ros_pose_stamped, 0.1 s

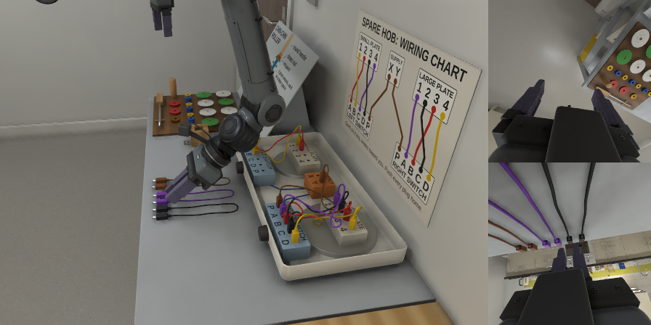R -43 -504 46, -70 23 -68, -31 -95 0, 17. L 215 238 215, 0 0 -100, 0 -100 0, 94. Base. Camera -260 -1206 589, 42 73 -54, 87 -49 1
right_pose: {position: {x: -0.0433, y: -0.5038, z: 0.0458}, orientation: {x: -0.905, y: 0.146, z: 0.394, w: 0.064}}
right_gripper: {position: 0.0167}
left_pose: {position: {x: 0.2149, y: 0.2383, z: 0.2152}, orientation: {x: 1.000, y: 0.000, z: 0.000, w: 0.000}}
left_gripper: {position: 0.0940}
base: {forward: 0.0000, left: 0.0000, turn_left: 0.000}

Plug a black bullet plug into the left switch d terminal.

right_pose: {position: {x: -0.0558, y: -0.5015, z: 0.0338}, orientation: {x: -0.904, y: 0.152, z: 0.394, w: 0.067}}
left_pose: {position: {x: 0.2145, y: 0.2385, z: 0.2151}, orientation: {x: 1.000, y: 0.000, z: 0.000, w: 0.000}}
base: {forward: -0.0001, left: -0.0001, turn_left: 0.000}
